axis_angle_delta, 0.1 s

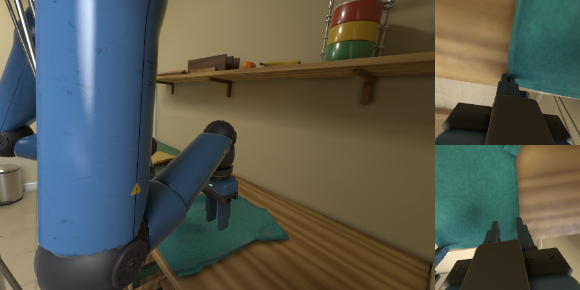R 337 -100 98, 7 0 -100, 0 -100 0, 36. L 243 153 25, 0 0 -100, 0 -100 0, 4. Base. Camera 6 -446 397, 65 73 -21, 75 -65 8

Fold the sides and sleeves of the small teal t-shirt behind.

right position: 2.7 2.4 0.3; rotation: 0.17 -0.99 -0.01 1.8
left position: 0.0 0.0 0.0; gripper: 0.6
base: 0.0 0.0 0.0
